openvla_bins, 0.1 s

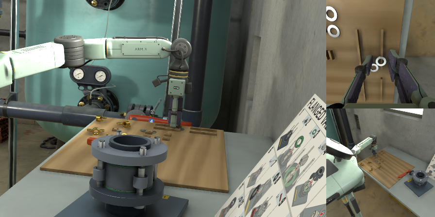R 37 42 1508, -9 98 20, 11 -19 98, 35. Base. Camera 376, 8 -98 -20

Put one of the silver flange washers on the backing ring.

128 129 128 128 128 128 75 128 128 128
